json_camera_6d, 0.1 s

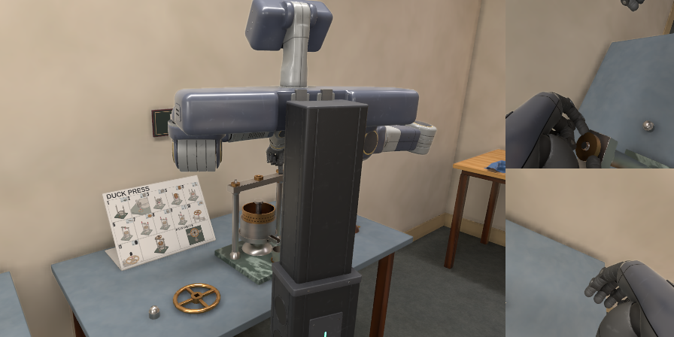R 294 -51 1563, -2 96 28, -35 -27 90, 54, tips 15 12 124, 21 81 125, 4 81 125, -13 82 122, -27 84 110. L 106 17 1470, -1 95 31, -2 31 -95, 16, tips 17 -25 106, 17 -67 108, 6 -45 65, -10 -42 58, -22 -41 52. Base. Camera 740, 2 -96 -28
{"right": {"position": [0.294, -0.051, 1.563], "rotation": [-0.936, 0.077, -0.344, -0.351, -0.269, 0.897], "gripper": 0.054, "thumb": [0.015, 0.012, 0.124], "index": [0.021, 0.081, 0.125], "middle": [0.004, 0.081, 0.125], "ring": [-0.013, 0.082, 0.122], "little": [-0.027, 0.084, 0.110]}, "left": {"position": [0.106, 0.017, 1.470], "rotation": [1.000, 0.019, -0.017, -0.022, 0.309, -0.951], "gripper": 0.016, "thumb": [0.017, -0.025, 0.106], "index": [0.017, -0.067, 0.108], "middle": [0.006, -0.045, 0.065], "ring": [-0.010, -0.042, 0.058], "little": [-0.022, -0.041, 0.052]}, "base": [0.000, 0.000, 0.000]}

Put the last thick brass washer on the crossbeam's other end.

{"right": {"position": [0.294, -0.051, 1.563], "rotation": [-0.936, 0.078, -0.343, -0.351, -0.269, 0.897], "gripper": 0.054, "thumb": [0.015, 0.013, 0.124], "index": [0.021, 0.081, 0.125], "middle": [0.004, 0.081, 0.125], "ring": [-0.013, 0.083, 0.122], "little": [-0.027, 0.084, 0.110]}, "left": {"position": [0.105, 0.022, 1.472], "rotation": [1.000, 0.019, -0.016, -0.021, 0.310, -0.951], "gripper": 0.012, "thumb": [0.016, -0.027, 0.105], "index": [0.018, -0.064, 0.106], "middle": [0.006, -0.045, 0.065], "ring": [-0.011, -0.042, 0.058], "little": [-0.021, -0.041, 0.052]}, "base": [0.000, 0.000, 0.000]}
